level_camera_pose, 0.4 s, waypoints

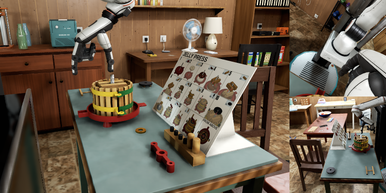R -199 186 912, 1 100 1, -95 2 -32, 77, tips 22 0 177, 21 135 178, 9 61 106, -14 57 94, -30 55 85. Base. Camera 414, 0 31 95, 100 0 0
R450547478501600501405502468077t500500500i500500500m500500500r500500500l500500500 B500500500

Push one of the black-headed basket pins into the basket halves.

R461548470502600497408501460054t500516500i500481500
